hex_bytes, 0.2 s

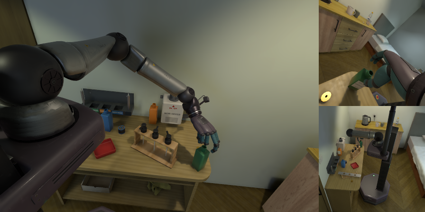R 248 526 507, 14 97 -22, 53 -26 -81, 65, tips 15 7 124, 24 87 125, 6 86 125, -10 40 66, -21 39 60. Base. Camera 676, 4 55 83, 100 -8 0

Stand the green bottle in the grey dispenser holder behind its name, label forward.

80C7AC8908008008007517FE8908007F47C48007FF7C57F380180E7F4800800800800800800
